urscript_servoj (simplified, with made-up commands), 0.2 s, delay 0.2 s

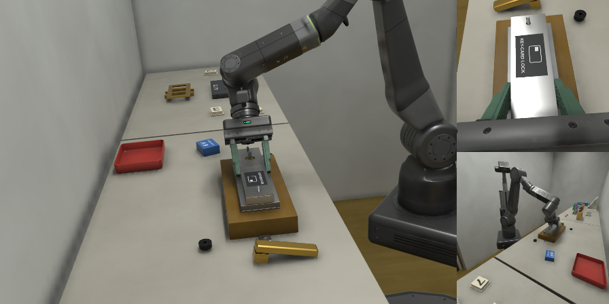R joints -41 28 83 44 75 75, 339 378 925, -44 50 -74, 75 66 0, 58. Torso joints 329. Base. Camera -263 1185 1394, 59 -71 -39, -79 -61 -9
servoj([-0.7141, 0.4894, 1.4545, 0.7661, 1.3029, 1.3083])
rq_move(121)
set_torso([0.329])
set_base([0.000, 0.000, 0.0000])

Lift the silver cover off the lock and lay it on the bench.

servoj([-0.7157, 0.4430, 1.4124, 0.7517, 1.3656, 1.3716])
rq_move(145)
